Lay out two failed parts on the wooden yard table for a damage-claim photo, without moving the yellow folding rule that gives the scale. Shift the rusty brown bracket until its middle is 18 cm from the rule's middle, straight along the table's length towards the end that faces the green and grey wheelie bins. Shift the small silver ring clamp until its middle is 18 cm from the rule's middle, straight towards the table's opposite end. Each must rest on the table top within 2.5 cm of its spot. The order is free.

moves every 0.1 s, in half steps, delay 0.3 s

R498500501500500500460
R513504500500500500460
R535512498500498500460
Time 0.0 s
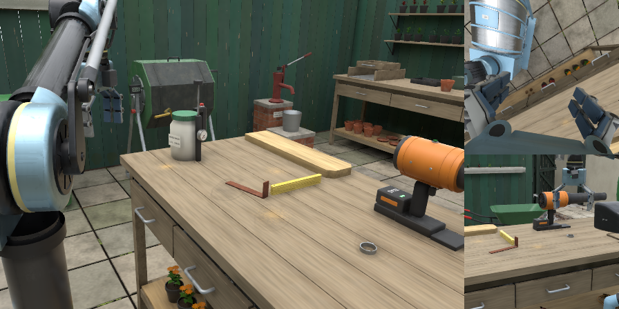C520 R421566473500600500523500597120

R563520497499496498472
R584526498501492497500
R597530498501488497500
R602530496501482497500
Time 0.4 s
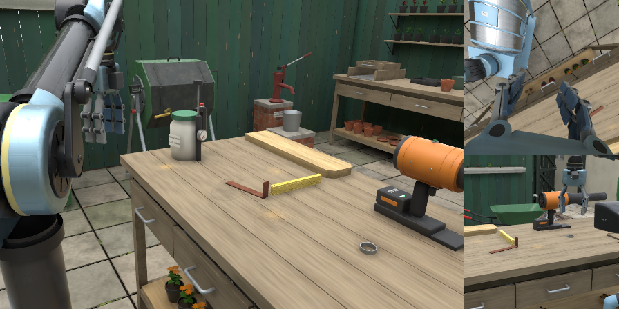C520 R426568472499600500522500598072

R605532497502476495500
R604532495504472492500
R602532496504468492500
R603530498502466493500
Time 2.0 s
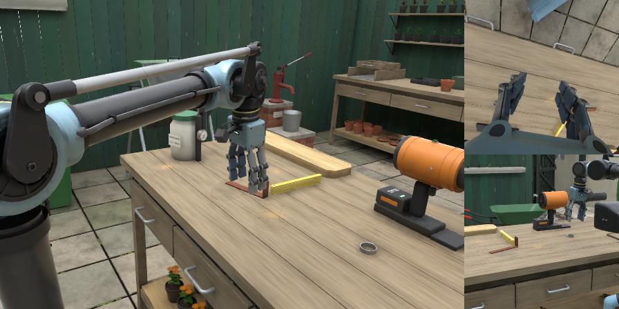C520 R513595469506599512441494581070

R605532497502466493500
R604532500504466492500
R605530497504466492500
R603530498504466492500
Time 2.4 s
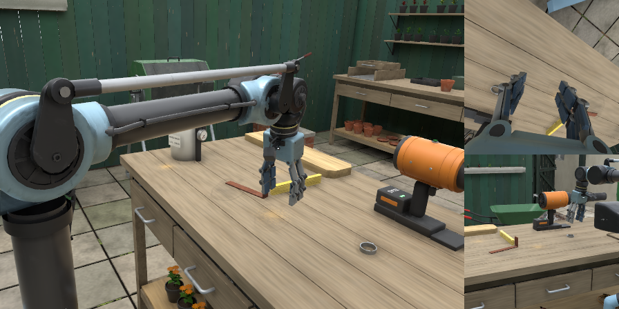C520 R535602469507599516423495564070

R605532497502468493500
R603532498502470493500
R603532498502474495500
R603530498502478495500
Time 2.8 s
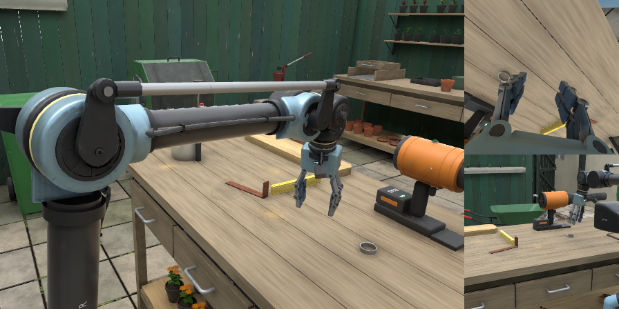C520 R558609468506598521410497542070

R599530497501484496500
R590528498501488496500
R576522499
R561518498499498498500
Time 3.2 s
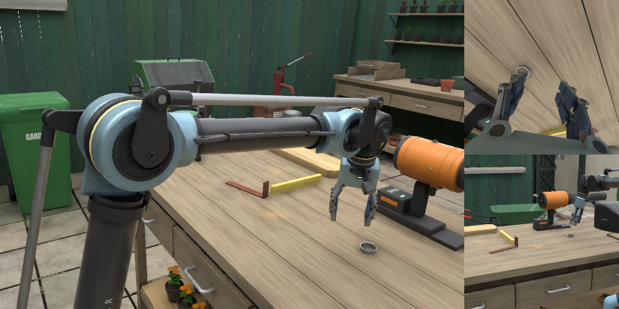C520 R580616467505597523403499525070

R536510500
hold
hold
hold
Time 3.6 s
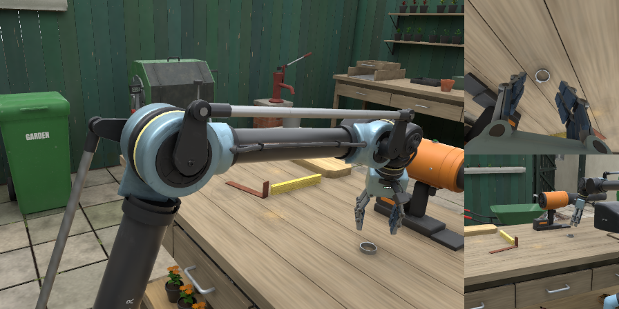C520 R595621467505597523402500521070

hold
hold
R496496501
R494494502
hold
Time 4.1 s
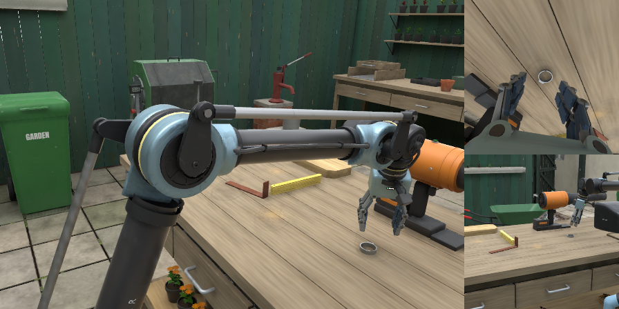C520 R596621467505597523402500521070

hold
hold
R495518521
R492538539
R495554540
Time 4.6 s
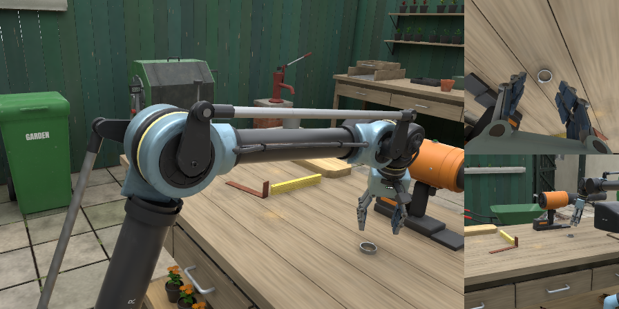C520 R595621467505597523402500521070

R497558527
R500554517
R500544513
R501532508
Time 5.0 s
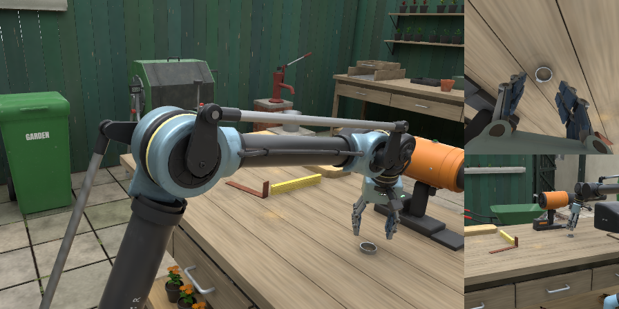C520 R595629473505597523402500521070

R500522506500500500466
R499512504
hold
R496500501
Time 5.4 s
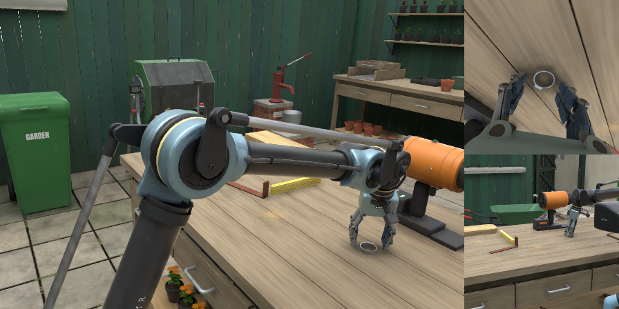C520 R595638476505597523402500521070

hold
hold
R498496501
R498480501
R498460501
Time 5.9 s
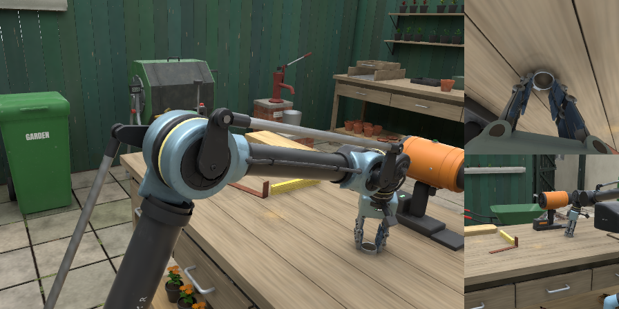C520 R595640476505597523402500521040

R497444499
R498446501
R498464501
hold
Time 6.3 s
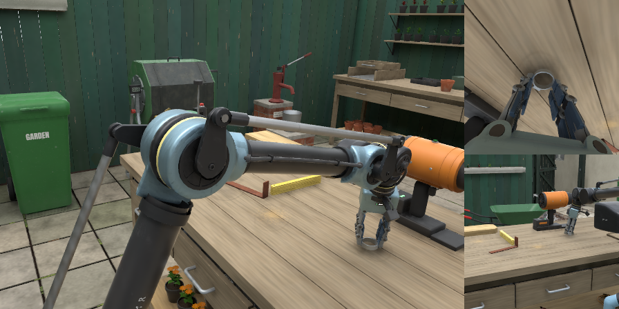C520 R595634476505597523402500521040

hold
hold
hold
hold
hold
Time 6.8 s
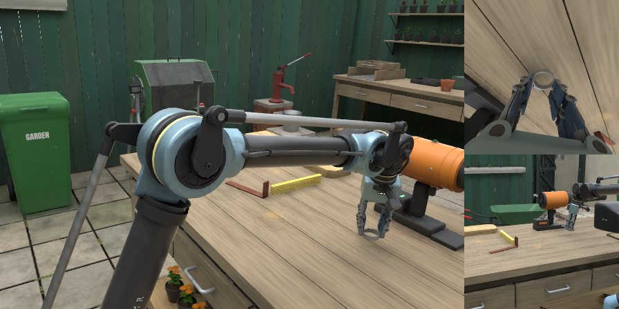C520 R595629476505597523402500521040

hold
R494498530
R490496561
R486496588
R484496599
R481498608
R482496610
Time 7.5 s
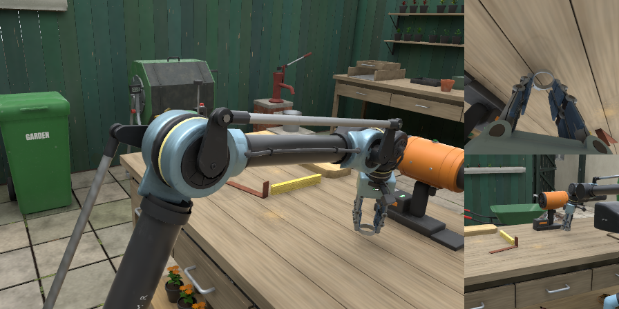C520 R594628484505597523402500521040

R482496610
R483498608
R483500603
R484506599
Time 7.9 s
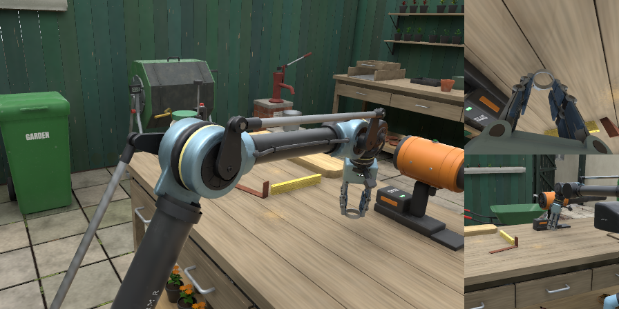C520 R591628506505597523402500521040

R486516586
R489524572
R491534548
R495540527
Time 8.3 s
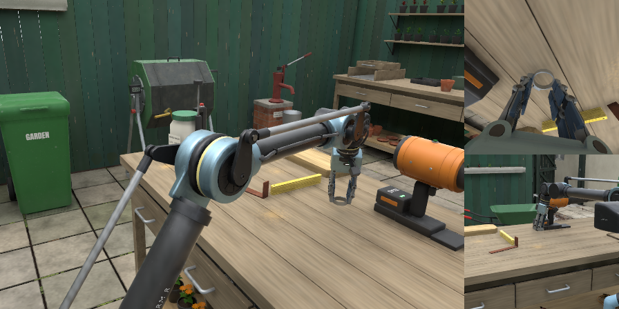C520 R588629528505597523402500521040

R497536510
R497528503
R497516499
R498506501500500500530
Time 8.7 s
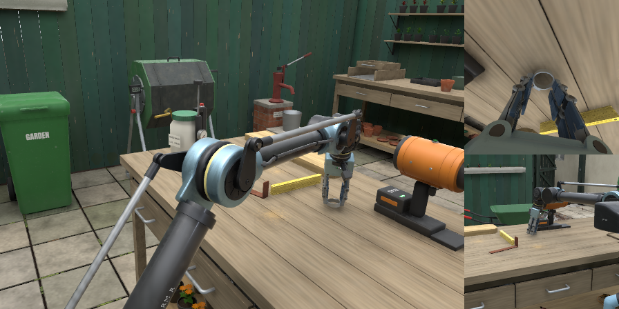C520 R587637537505597523402500521040

hold
hold
hold
hold
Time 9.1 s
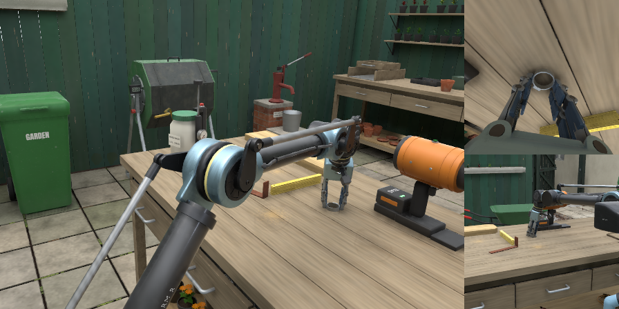C520 R586640537505597523402500521049

hold
R497474492
R493448487
R478424485
R460416489502502499476
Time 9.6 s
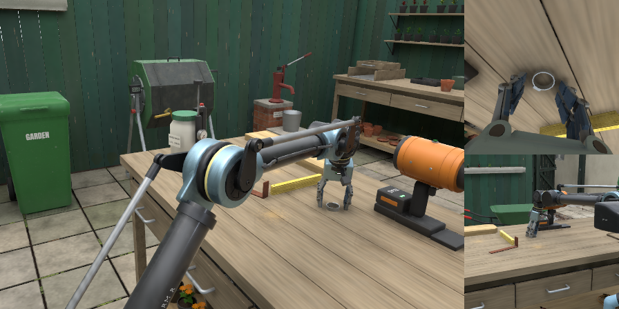C520 R586640537505597523402500521070

R433424496508510497500
R413446505511520494500
R399466514514526491500
R397480519516530492500
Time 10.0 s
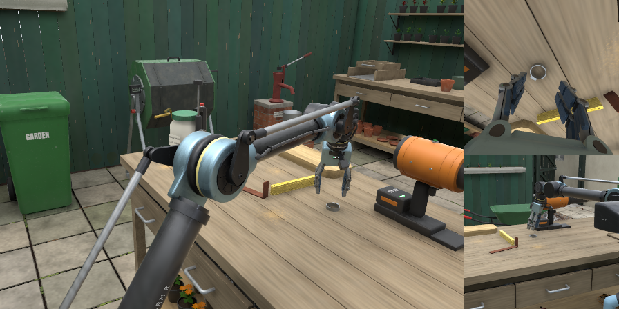C520 R581624534506597524403500523063

R395490522518532491500
R393492521516532492500
R393492521516532492500
R395494522516530492500
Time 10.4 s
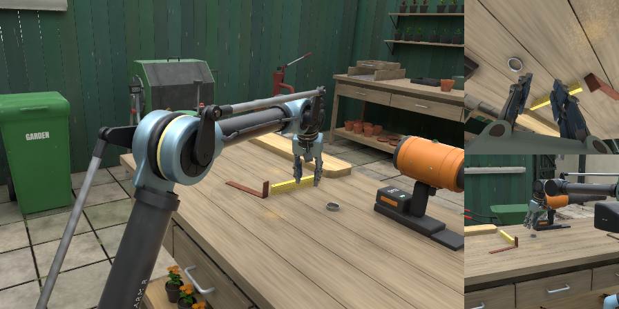C520 R561618537517593532409502541046

R401494520514526493500
R411494519513520493500
R427496515508514497500
R445498511
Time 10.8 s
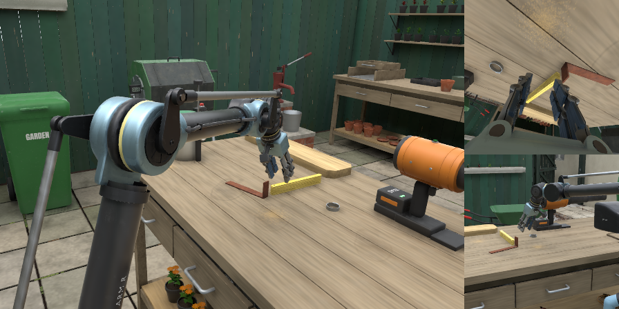C520 R539617541531587538421501561046

R468498507500502500500
R488498502
hold
hold
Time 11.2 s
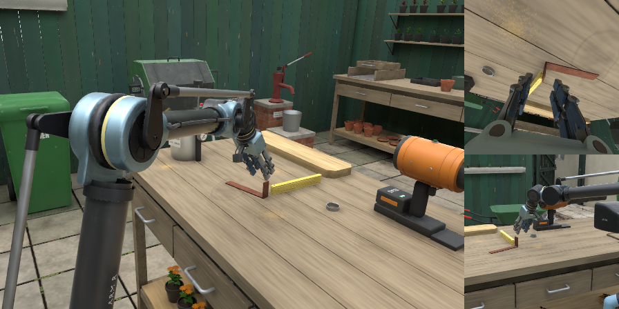C520 R525617544536585539427500568046

R506518511
R516536522
R522546526
R519544523
R516538520
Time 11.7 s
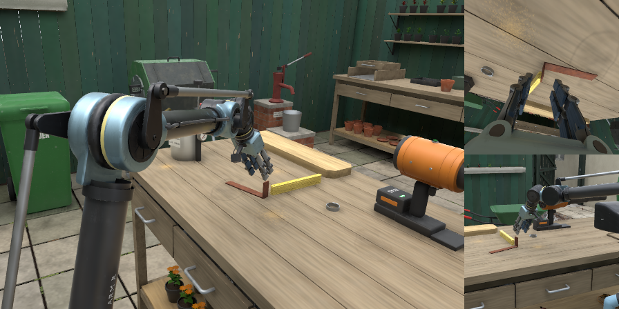C520 R525618544536585539427500568046

R512532517
R510524511
R507516508500500500460
R502510506500500500460
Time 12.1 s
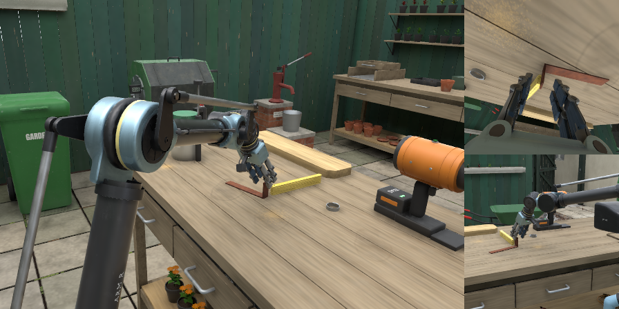C520 R530627549536585539427500568046

R499504503500500500460
R496500501500500500478
hold
hold
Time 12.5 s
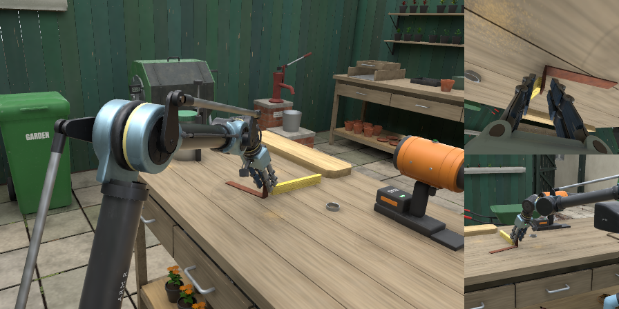C520 R532632551536585539427500568022

R497496499
R497478499
R498458501
R496444501
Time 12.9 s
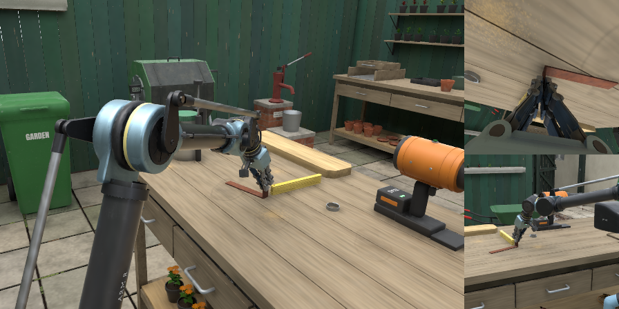C520 R531632551536585539427500568003

R498444501
R497464499
R498486501
hold
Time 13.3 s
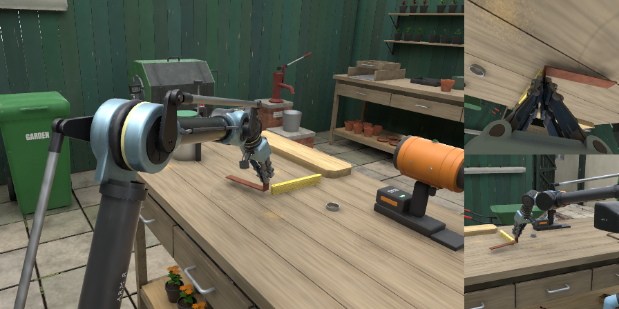C520 R531623551536585538427500568003

hold
R511488526
R525478553
R539480580
R545484592
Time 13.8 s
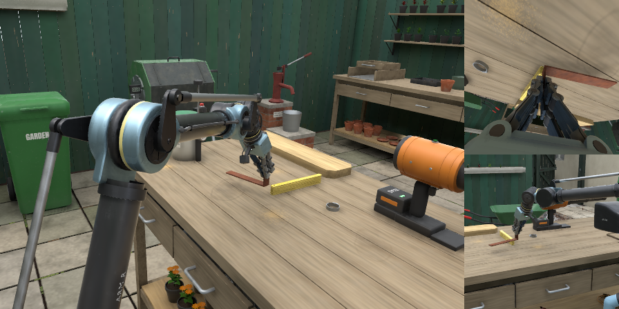C520 R531620551536585539427500568003

R550492601
R550496599
R547504598
R545514592
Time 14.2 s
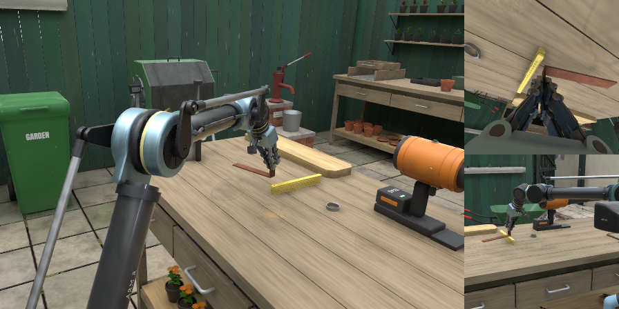C520 R539617566536585538427500568003

R538528578
R530540562
R518548538
R509550520
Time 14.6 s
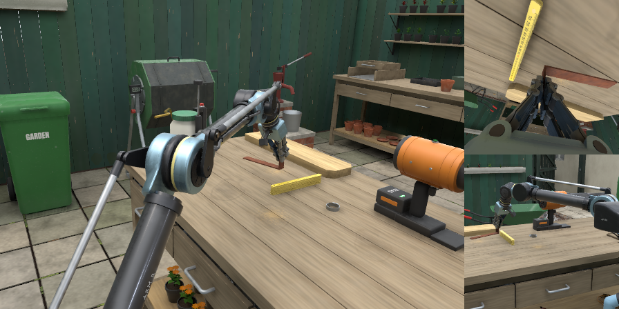C520 R549618586536585538427500568003

R501540508
R499530504
R499516503
R499508503500500500540
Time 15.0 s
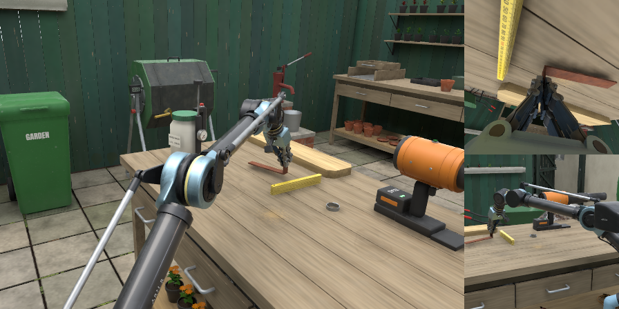C520 R554628595536585539427500568003

hold
hold
hold
hold
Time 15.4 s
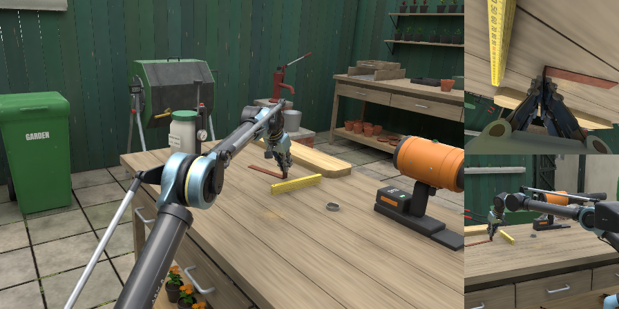C520 R554632596536585539427500568009

hold
R490480491
R481458481
R470436470
R465428461
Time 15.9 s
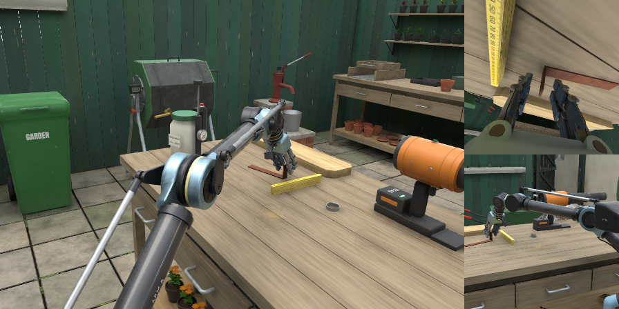C520 R554632596536585539427500568046

R460424453
R458426447
R460436446
R464448447
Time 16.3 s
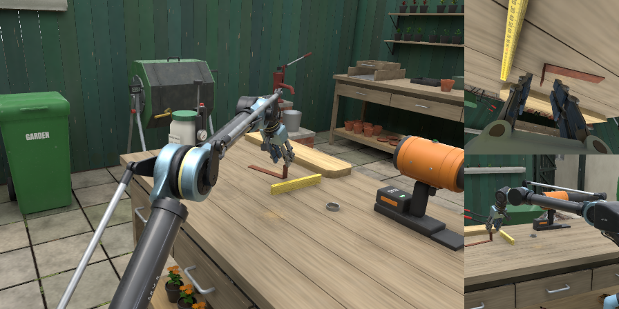C520 R550621590536585539427500568046

R471462455
R477470466
R487484481
hold
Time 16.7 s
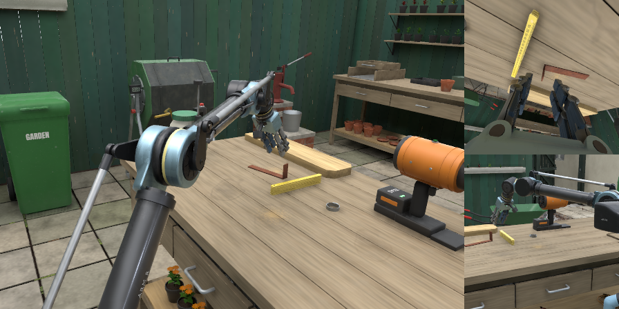C520 R542608579536585539426500568046

hold
hold
R498498501
hold
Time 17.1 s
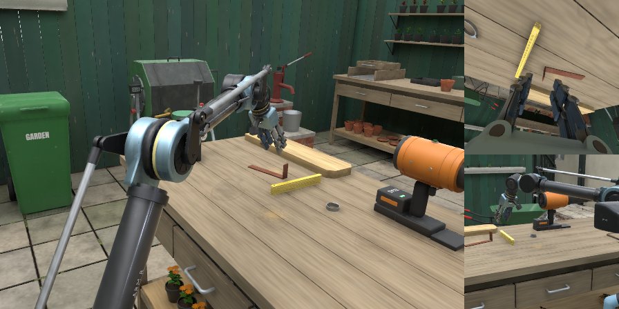C520 R539604574536585539427500568046

hold
hold
hold
hold
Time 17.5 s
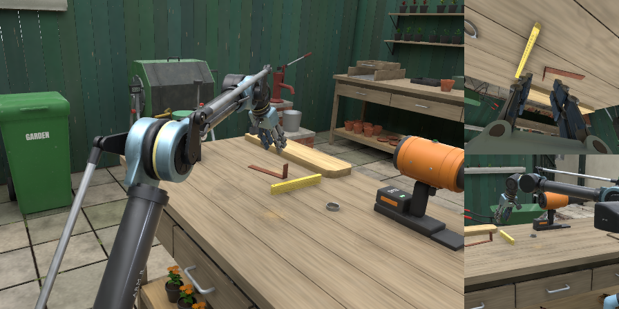C520 R539604574536585539427500568046

hold
hold
hold
hold
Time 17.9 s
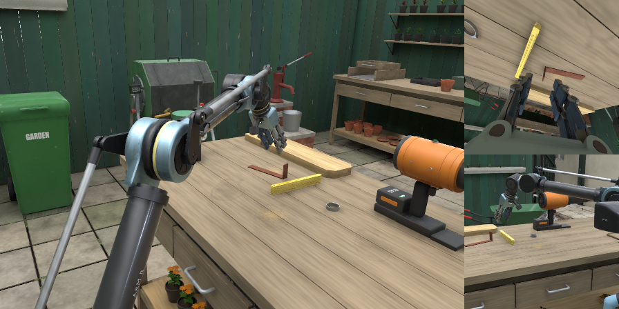C520 R539604574536585539427500568046

done
